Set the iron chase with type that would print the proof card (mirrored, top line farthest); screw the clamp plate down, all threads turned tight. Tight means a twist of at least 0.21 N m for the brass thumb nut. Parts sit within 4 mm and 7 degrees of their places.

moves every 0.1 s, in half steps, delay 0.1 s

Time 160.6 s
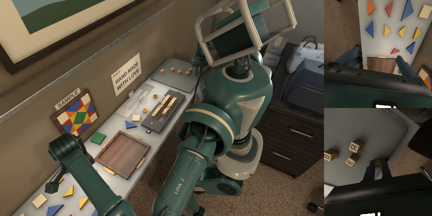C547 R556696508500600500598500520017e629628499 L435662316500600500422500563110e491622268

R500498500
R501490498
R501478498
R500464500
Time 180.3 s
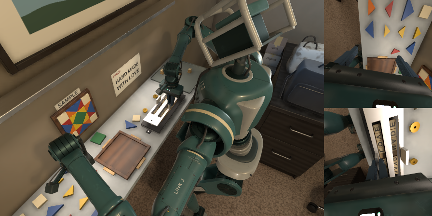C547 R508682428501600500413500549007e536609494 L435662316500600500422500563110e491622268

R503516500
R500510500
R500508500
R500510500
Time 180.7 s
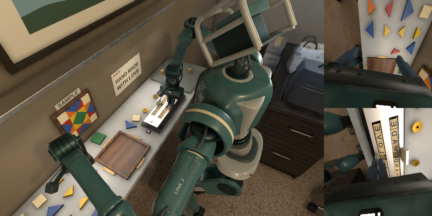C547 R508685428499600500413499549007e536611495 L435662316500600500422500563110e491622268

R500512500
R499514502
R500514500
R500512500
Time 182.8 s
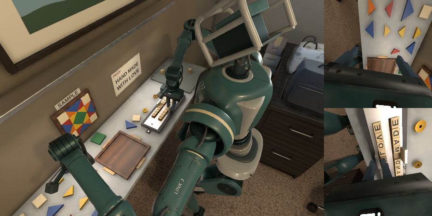C547 R509687428499600500413499549019e535612495 L435662316500600500422500563110e491622268

R475484502501444498500
R462492502501422498500e489496491
R452496504500404500500e486498486
R446498504500394500500
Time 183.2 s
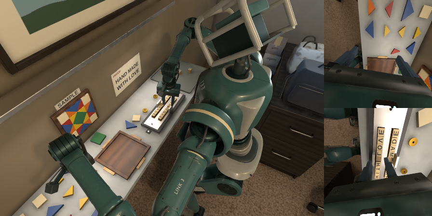C547 R504683428500600500401500513034e535610494 L435662316500600500422500563110e491622268

R444500505502388501500
R444502505502384501500
R444504505503384500500
R444510505501384498500
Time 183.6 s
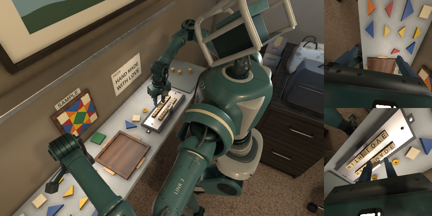C547 R492683429499600500423499437034e531612491 L435662316500600500422500563110e491622268

R444518505500384500500e478514479
R445528506502384501500
R451530505502396501500
R461530503500414500500
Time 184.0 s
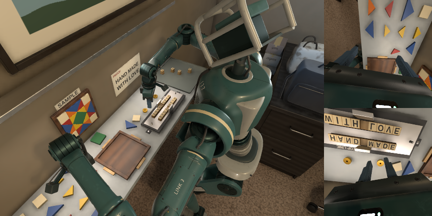C547 R480686430500600500497500400034e526616487 L435662316500600500422500563110e491623268

R475526502500436500500
R485518503500460503500
R492510501500480503500
R497504500500492500500
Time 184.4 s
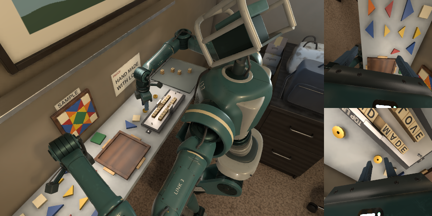C547 R473692431500600500544500410034e524620484 L435662316500600500422500563110e491623268

hold
R500500500
hold
hold
R500512500
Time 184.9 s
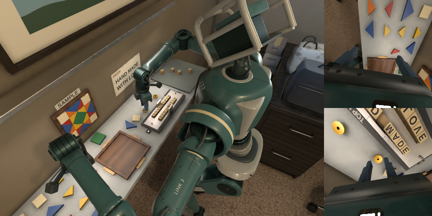C547 R473692431500600500548500412034e523621484 L435662316500600500422500563110e491623268

R498526499
R498532499
R500526500
R500516500
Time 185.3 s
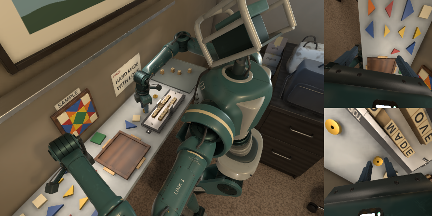C547 R473698431500600500548500412034e523623483 L435662316500600500422500563110e491623268

R500510500
hold
R500502500
R500500500502500501479
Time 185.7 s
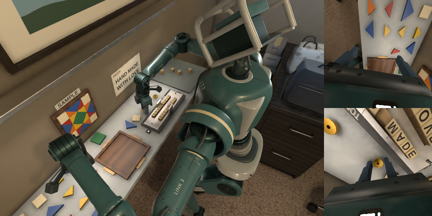C547 R473699431500600500548500412034e523625483 L435662316500600500422500563110e491623268

hold
R500500500500500500500
hold
R500498500
R500492500
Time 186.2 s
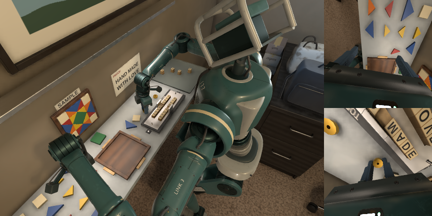C547 R473699431500600500548500412027e523624483 L435662316500600500422500563110e491623268

R500484500
R500474500
R500464500500498500500
R501450496500492500500
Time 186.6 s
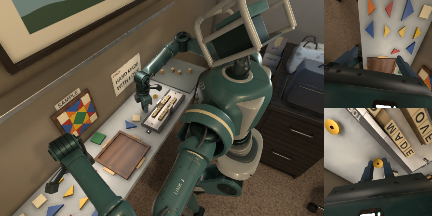C547 R473695431500600500548500412027e523622483 L435662316500600500422500563110e491623268

R505442488500484500500
R513444472500480500500
R520452452500476500500
R526472435500476500500
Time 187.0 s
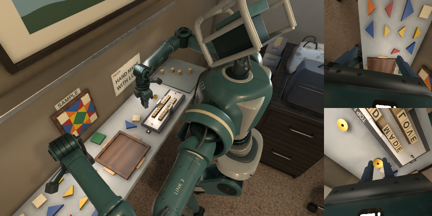C547 R475684427500600500558500418027e522616482 L435662316500600500422500563110e491623268

R528492430501476498500
R530504428501476498500e474494460
R530506428500476500500
R525504443499482502500
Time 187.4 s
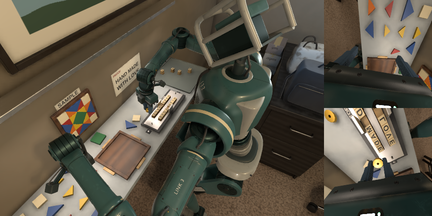C547 R480682413500600501570500429027e518615476 L435662316500600500422500563110e491622268

R517504459498488499500
R509502477498492499500
R505500488
R501500496
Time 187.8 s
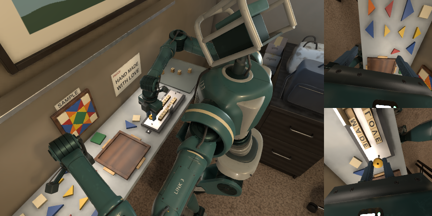C547 R484683404500600500577500436027e515615470 L435662316500600500422500563110e491622268

hold
R500500500
hold
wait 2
R500512500
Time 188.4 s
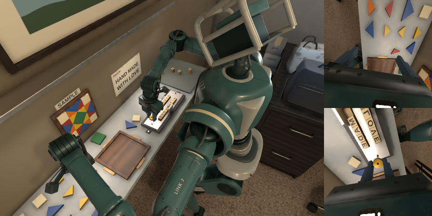C547 R484683403500600500577500437027e515615470 L435662316500600500422500563110e491622268

R500524500
R498530499
R498528499
R500520500
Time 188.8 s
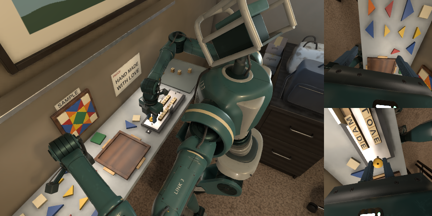C547 R484687403500600500577500437027e515617470 L435662316500600500422500563110e491622268

R502514501
R500512500
R500510500
R500506500
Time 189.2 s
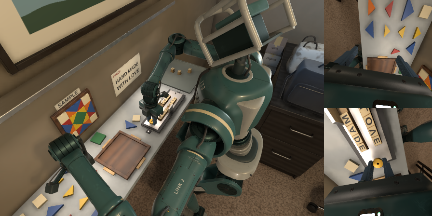C547 R484691403500600500577500437027e515620469 L435662316500600500422500563110e491622268

hold
hold
R500504500
R500508500
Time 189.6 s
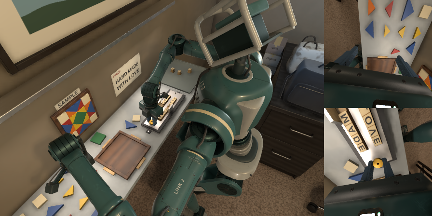C547 R484691403500600500577500437027e515620470 L435662316500600500422500563110e491622268

hold
R500504500500506500500
R500502500500542500500
R500502500500584500500
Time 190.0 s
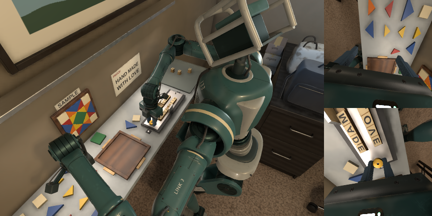C547 R484692403500600500569500428026e514620469 L435662316500600500422500563110e491622268

R500502500500602500500
R500502500499598502500
R500502500499562502500
R500502500500524500500
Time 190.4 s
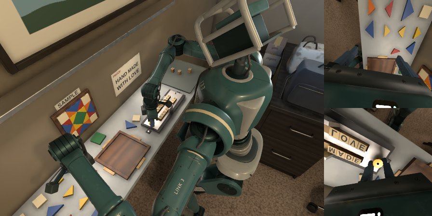C547 R484692403499600500515500401026e514620469 L435662316500600500422500563110e491622268

hold
hold
R500502500498500499510
R500502500498500499508
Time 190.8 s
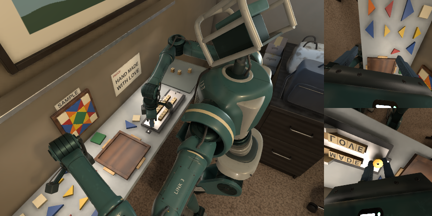C547 R484692403499600500510500400026e514621469 L435662316500600500422500563110e491622268

R500502500500498500500
hold
R501498498
R500490500
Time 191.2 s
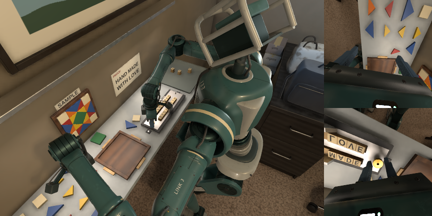C547 R484693403500600500510500401034e514621469 L435662316500600500422500563110e491622268

R500480500
R500468500
R500462503
R502466523
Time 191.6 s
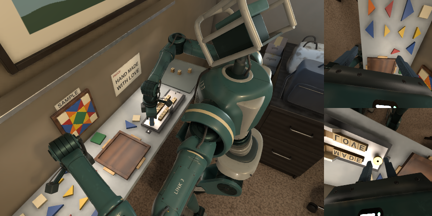C547 R484687404500600500510500401034e515618470 L435662316500600500422500563110e491622268

R502472547
R502486581500498500500
R504498606500496500500e553488577
R504504625500496500500
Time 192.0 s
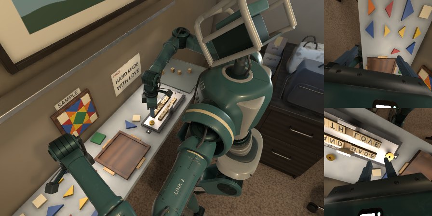C547 R484683416499600500512500401034e520615478 L435662316500600500422500563110e491622268

R505504627501496498500
R505510630501496498500
R504520625
R504532606500498500500
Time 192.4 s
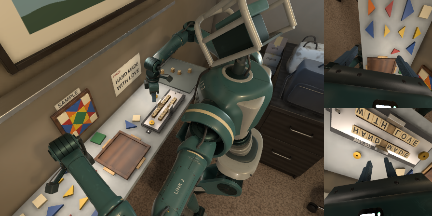C547 R486685443500600500514500401034e534615495 L435662316500600500422500563110e491622268

R503538579
R503532549503498500500
R499520528
R500510513
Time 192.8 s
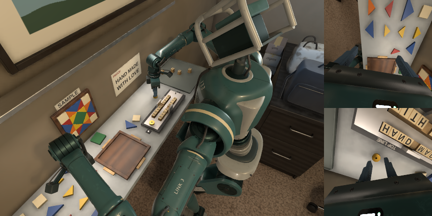C547 R486692459500600500516500401034e544620502 L435662316500600500422500563110e491622268

R499504504500500500500
R500500500
hold
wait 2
R501514498
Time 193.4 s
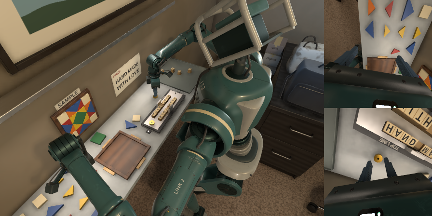C547 R486692459500600500516500401034e545620502 L435662316500600500422500563110e491622268

R501528498
R501532498
R501526498
R501516498
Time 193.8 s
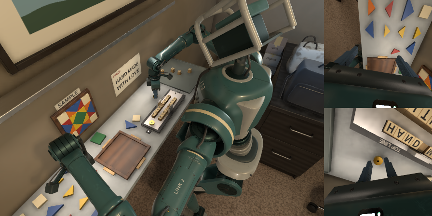C547 R487697459500600500516500401034e544623502 L435662316500600500422500563110e491622268

R498510499500500500479
hold
R500502500
hold
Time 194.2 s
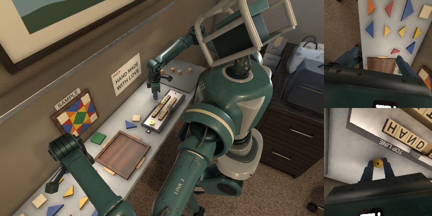C547 R486699459500600500516500401027e544623502 L435662316500600500422500563110e491622268

R500500500 L500500503500498500460
R500492500 L510504516500488500460
R500484500 L520510535500474500460
R500472500 L533514557500456500460
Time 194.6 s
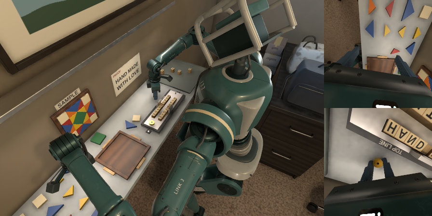C547 R486699459500600500516500401027e544623502 L435663318500600500420500560099e490622268

R502464501500498500500 L543520576501440498460
R504454501500494500500e506472502 L551524594501428498460
R510448501500488500500e513466506 L557526603500420500463
R527448502500484500500 L560526606500416500500
